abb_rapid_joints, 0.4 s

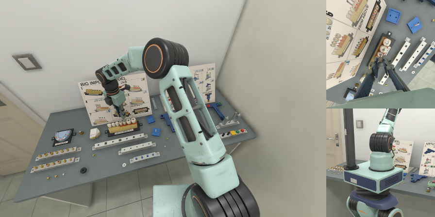R joints -20 52 31 78 -28 58 -90, 495 370 143, -1 0 -100, -56 -83 0, 16. Torso joints 406. Base. Camera -1 133 741, 67 -2 -74, -3 -100 0
MoveAbsJ [-19.8,51.6,30.8,77.7,-27.6,58.3,-90.2], vmax, fine, tool0;
g_MoveTo 16.4;
Set_torso [406.4];
Set_base [0.0,0.0,0.0];

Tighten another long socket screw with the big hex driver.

MoveAbsJ [-20.0,52.5,30.5,77.7,-28.2,57.5,-90.6], vmax, fine, tool0;
g_MoveTo 0.4;
Set_base [0.0,0.1,0.0];
